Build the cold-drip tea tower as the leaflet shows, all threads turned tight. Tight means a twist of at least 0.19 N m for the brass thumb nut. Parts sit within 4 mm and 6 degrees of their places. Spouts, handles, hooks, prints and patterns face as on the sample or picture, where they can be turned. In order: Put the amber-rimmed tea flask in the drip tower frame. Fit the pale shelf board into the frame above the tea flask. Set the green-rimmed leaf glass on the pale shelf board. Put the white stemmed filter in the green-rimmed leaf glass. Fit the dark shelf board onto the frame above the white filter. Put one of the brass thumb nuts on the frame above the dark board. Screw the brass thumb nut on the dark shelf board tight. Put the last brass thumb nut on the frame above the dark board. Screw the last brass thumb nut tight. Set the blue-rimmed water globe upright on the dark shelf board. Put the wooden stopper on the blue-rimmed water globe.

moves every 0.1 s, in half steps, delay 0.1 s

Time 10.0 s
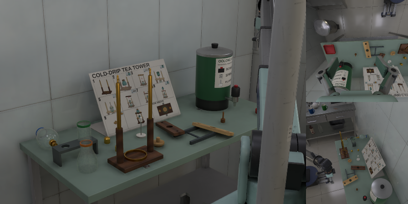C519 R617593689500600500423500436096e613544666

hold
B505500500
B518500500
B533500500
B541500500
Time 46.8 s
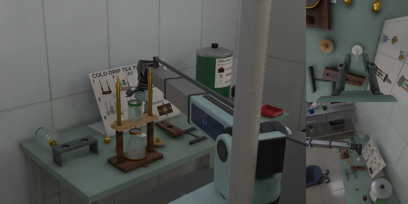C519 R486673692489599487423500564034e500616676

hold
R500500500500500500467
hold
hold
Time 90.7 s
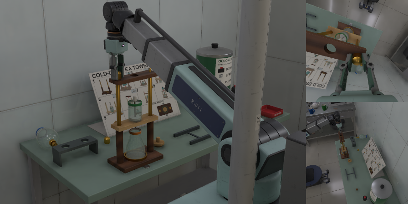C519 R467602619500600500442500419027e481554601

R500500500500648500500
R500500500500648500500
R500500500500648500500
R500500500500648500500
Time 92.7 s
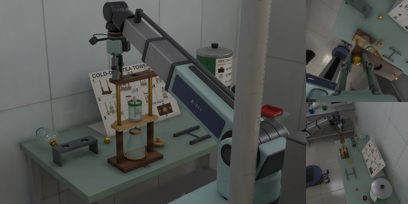C519 R467602619500600500538500593027e481555601

hold
hold
R500500500500506500500
hold
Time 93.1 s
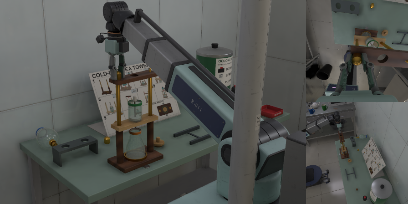C519 R467602619500600500566500575027e481555601

hold
hold
R500500500500500500511
hold
hold
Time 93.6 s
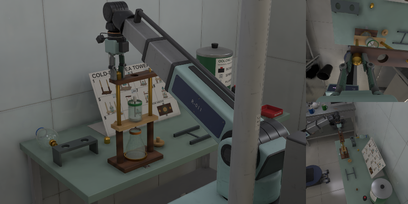C519 R467602619500600500567500575035e481555601

hold
R500500500500474500500
R500498500500426500500
R500498500500382500500
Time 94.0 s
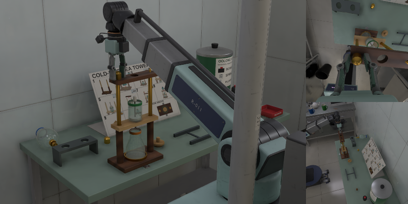C519 R467602619500600500561500579038e481555601

R500498500500356500500
R500498500500346500500
R500498500500344500500
R500500500500342500500
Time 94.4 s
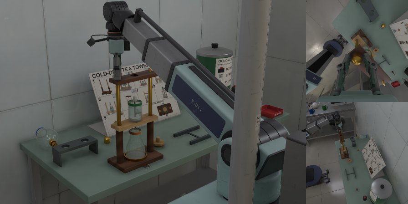C519 R467602619500600500487500599038e481554601

R500500500500342500500
R500500500500342500500
R500500500500342500500
R500500500500342500500
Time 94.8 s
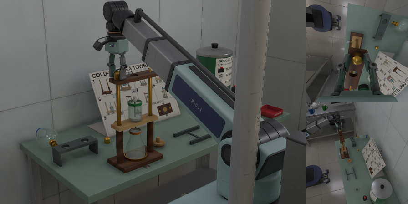C519 R467602619500600500414500552038e481554601

R500500500500344500500
R500500500500344500500
R500500500500344500500
R500500500500342500500
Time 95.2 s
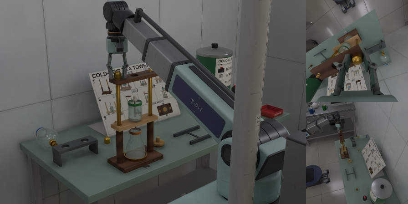C519 R467602619500600500406500466038e481554601

R500500500500342500500
R500500500500342500500
R500500500500342500500
R500500500500342500500
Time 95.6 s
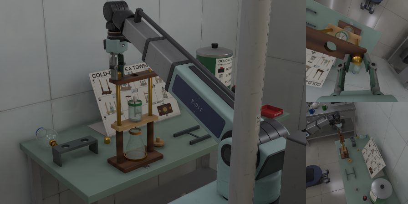C519 R467602619500600500468500405038e481554601

R500500500500342500500
R500500500500344500500
R500500500500344500500
R500500500500344500500
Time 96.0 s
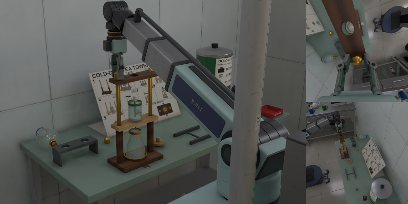C519 R467602619500600500554500416038e481554601

R500500500500342500500
R500500500500368500496
R500500500500416500500
hold
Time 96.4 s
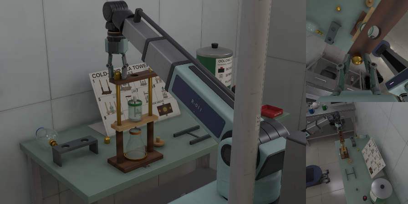C519 R467602619500600500598500482035e481554601

hold
R500500500500498502466
hold
R500500500500500500500
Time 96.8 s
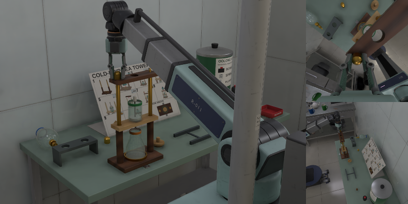C519 R467602619500600500600500492027e481554601

hold
R500500500500526500500
R500500500500574500500
R500500500500618500500
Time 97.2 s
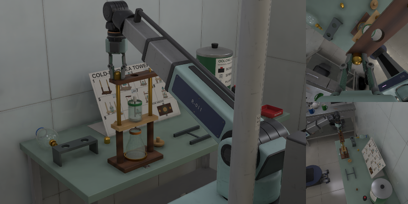C519 R467602619500600500599500485026e481554601

R500500500500644500500
R500500500500654500500
R500500500500660500500
R500500500500662500500
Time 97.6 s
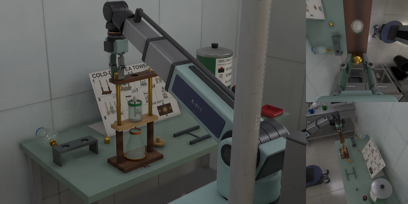C519 R467602619500600500560500420028e481554601

R500500500500662500500
R500500500500634500500
R500500500500586500500
R500500500500542500500
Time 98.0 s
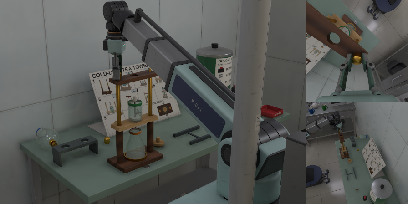C519 R467602619500600500481500402028e481554600

hold
hold
hold
R500500500500550500500
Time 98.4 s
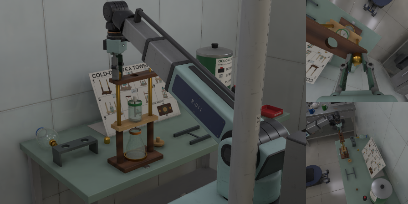C519 R467602619500600500471500404027e481554600

R500500500500600500500
R500500500500640500500
R500500500500652500500
R500500500498658500500
